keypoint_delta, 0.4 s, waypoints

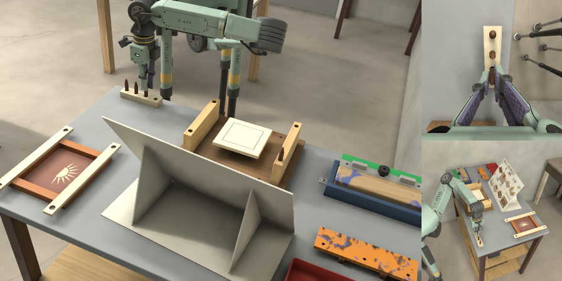R -161 722 1180, 0 100 0, 40 0 92, 9. Base. Camera 792, 4 62 78, 100 -6 0

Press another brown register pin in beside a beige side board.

R562451468503500509496500493 B500500500
